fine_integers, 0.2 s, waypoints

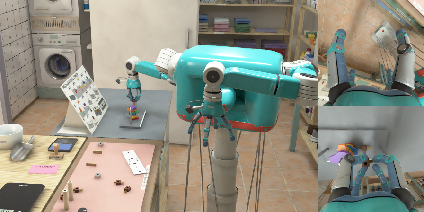R -356 -608 119, -13 -3 -99, -87 48 10, 19, tips 0 -19 123, 14 0 121, 0 14 120, -20 0 123. L 418 24 330, 0 0 -100, 0 -100 0, 126, tips 0 73 123, 73 0 123, 0 -73 123, -73 0 123. Base. Camera 1638 296 902, -87 -33 -35, -35 94 0
-35642,-60804,11933,15420,-25890,-618,1943,0,-1877,12301,1411,0,12052,0,1406,12033,-1954,0,12313,41772,2354,32976,-31415,-1,15,12610,0,7271,12313,7280,0,12308,0,-7279,12309,-7280,0,12308,0,0,0

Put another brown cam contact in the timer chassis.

-35644,-60777,8186,15399,-25899,-618,1544,0,-1470,12130,1449,0,12052,0,1375,12019,-1357,0,12050,41831,2364,32956,-31416,-2,12,12610,0,7274,12311,7281,0,12308,0,-7281,12307,-7280,0,12308,11,-15,5
